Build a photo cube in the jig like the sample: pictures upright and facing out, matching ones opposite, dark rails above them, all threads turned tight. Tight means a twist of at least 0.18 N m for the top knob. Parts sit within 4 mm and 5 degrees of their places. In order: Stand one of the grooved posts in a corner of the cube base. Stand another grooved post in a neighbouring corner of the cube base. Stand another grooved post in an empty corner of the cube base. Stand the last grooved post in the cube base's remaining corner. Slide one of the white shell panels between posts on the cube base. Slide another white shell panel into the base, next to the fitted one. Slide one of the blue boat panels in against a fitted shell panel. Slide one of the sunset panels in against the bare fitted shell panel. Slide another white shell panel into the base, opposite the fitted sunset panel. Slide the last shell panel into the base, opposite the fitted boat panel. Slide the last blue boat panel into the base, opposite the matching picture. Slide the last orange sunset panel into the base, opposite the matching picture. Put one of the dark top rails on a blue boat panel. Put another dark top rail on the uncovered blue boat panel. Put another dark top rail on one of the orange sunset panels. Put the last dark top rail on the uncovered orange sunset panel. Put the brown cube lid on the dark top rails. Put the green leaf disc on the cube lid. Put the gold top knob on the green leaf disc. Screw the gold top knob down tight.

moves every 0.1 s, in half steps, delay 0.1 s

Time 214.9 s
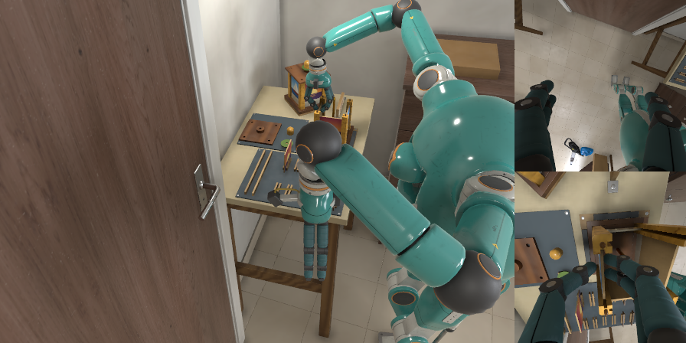C541 R544741614508600497595492470010t500486645i512512646m488513646e610657615 L518670396500600500507500600126t500575645i512426647m488426647e569645354

R500472500m500502501
R500448500
R493442497
R483448495500496500500t500499500i500502500
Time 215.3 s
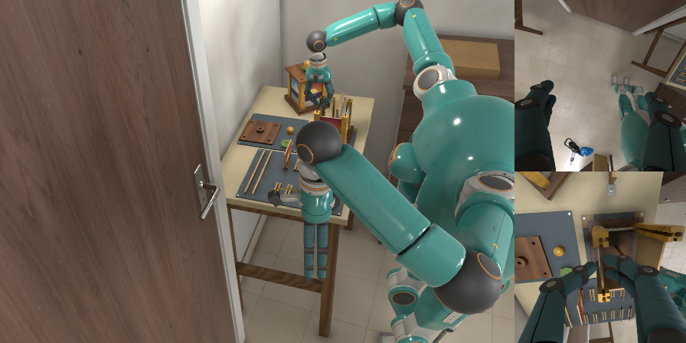C541 R544734614507600497595492470010t500486645i512512646m488515646e611655615 L518670396500600500507500600126t500575645i512426647m488426647e569645354

R469458492498478502500
R459468488498456502500t500498500i500502500
R453476481497438504500e462512499
R450484472497426506500e458514498
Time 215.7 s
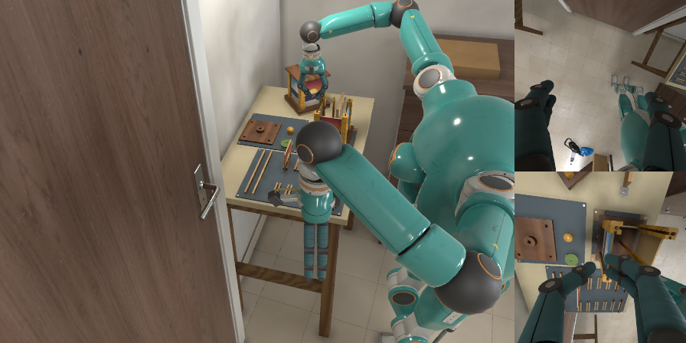C541 R537726612507600497599493492013t500485645i512514646m488515646e608656615 L518670396500600500507500600126t500575645i512426647m488426647e569645354

R456490465497422506500
R466502463499422506500
R471506462499420506500
R475510461499420506500
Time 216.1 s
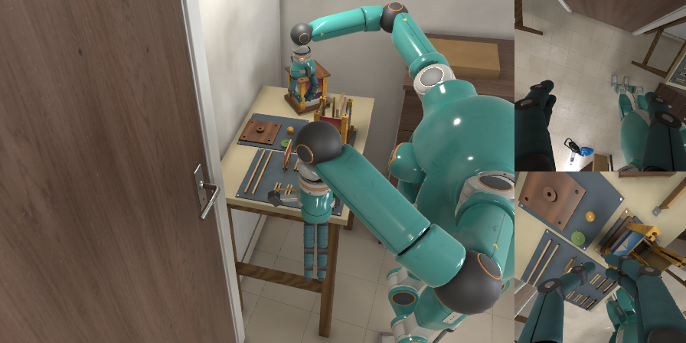C541 R527725603504600498584498554013t500484645i512515646m488515646e599660615 L518670396500600500507500600126t500575645i512426647m488426647e569645354

R479512461499422504500
R481512460499422504500
R481512462499420504500
R483512462499420504500
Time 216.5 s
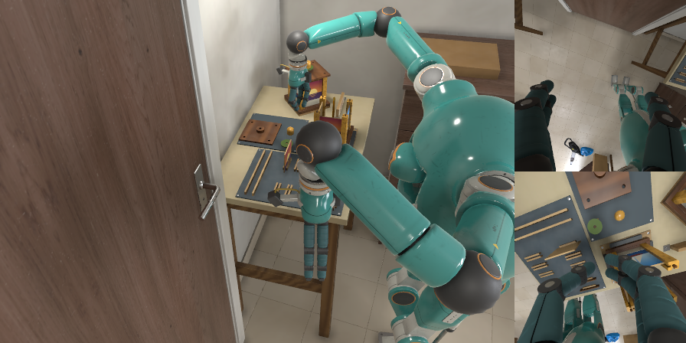C541 R523727596502600499547500588013t500484645i512515646m488515646e595662614 L518670396500600500507500600126t500575645i512426647m488426647e569645354

R483514462501422504500e477506494
R483514462501422504500
R483514460501420504500
R483518460504420503500
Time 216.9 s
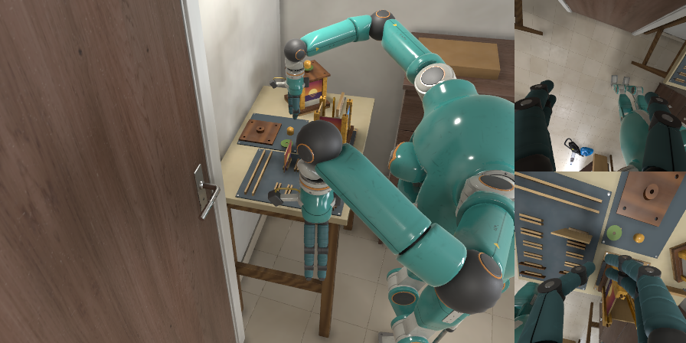C541 R519730588499600500490500599013t500484645i512515646m488515646e591664613 L518670396500600500507500600126t500575645i512426647m488426647e570645354

R483518460504422503500
R481520458504422503500
R482526456504422503500
R482530456504422503500
